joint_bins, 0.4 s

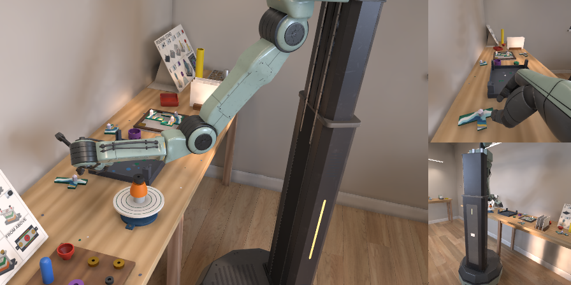R joints -14 34 61 -49 -109 149, 683 -43 883, 42 -40 -82, -69 -73 1, 11, tips 19 35 149, 21 78 150, 8 52 89, -13 48 80. Torso joints 670. Base. Camera 516 1171 1678, -19 -85 -49, -98 17 8

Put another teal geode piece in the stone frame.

128 131 121 129 130 132 26 128 128 128 128 128 128 128 128 128 128 128 128 128 128 128 128
